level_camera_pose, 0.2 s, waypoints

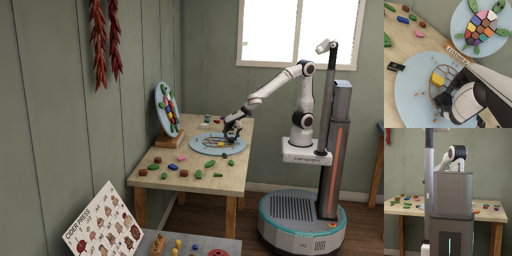R 265 972 2439, 1 100 0, -98 1 20, 19, tips 21 39 176, 22 95 178, 9 64 89, -14 61 79, -31 60 72. Base. Camera 1032, 0 35 94, 100 -1 0
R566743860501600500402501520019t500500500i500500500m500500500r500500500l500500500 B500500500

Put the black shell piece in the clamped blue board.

R566745860501600500402501520003t502516496i502485496l501500500
